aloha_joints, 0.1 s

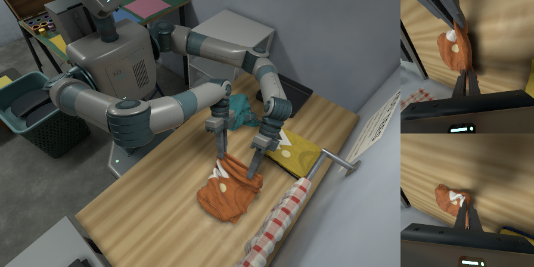R joints 110 0 -108 99 -95 91 -89, 605 32 863, 40 -31 -86, -1 94 -34, 8. L joints 83 29 -75 82 96 -68 53, 737 36 862, 16 -56 -81, 0 82 -57, 8. Torso joints 536. Base. Camera 825 -340 1608, -39 43 -82, 74 67 0
[1.456, 0.501, -1.302, 1.428, 1.676, -1.190, 0.925, 0.06, 1.924, 0.008, -1.879, 1.721, -1.651, 1.587, -1.551, 0.06, 0.536, 0.000, 0.000, 0.000]

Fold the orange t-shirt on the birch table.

[1.398, 0.554, -1.271, 1.418, 1.730, -1.163, 0.831, 0.05, 1.892, -0.081, -1.900, 1.624, -1.639, 1.613, -1.565, 0.06, 0.535, 0.000, 0.000, 0.000]
